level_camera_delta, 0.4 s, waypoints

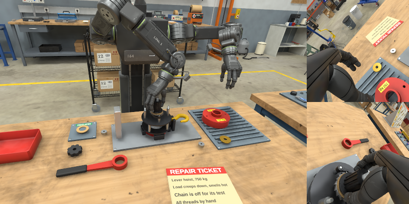R 30 373 632, 1 100 0, -76 0 -65, 44, tips 12 11 104, 20 68 105, 5 68 105, -8 34 55, -18 33 50. L 322 285 706, 0 100 0, -8 0 100, 60, tips 12 -3 105, 20 -76 105, 5 -76 106, -8 -34 55, -18 -33 50. Base. Camera 508, 2 49 87, 100 -4 0

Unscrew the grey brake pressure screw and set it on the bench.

R503499501500516501501t500500500i500500500m500500500r499500501l500500500 L500500500500500500501t500500500i500500500m500500500r500500500l500500500 B500500500
